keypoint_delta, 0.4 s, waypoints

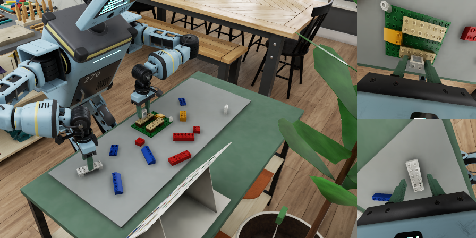R -319 881 879, -1 100 0, -53 0 85, 55. L -130 871 1204, 0 100 0, -61 0 -79, 44. Base. Camera 938, 2 60 80, 100 -4 0

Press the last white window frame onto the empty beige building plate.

R500500500 L500480500500500500500500500 B500500500
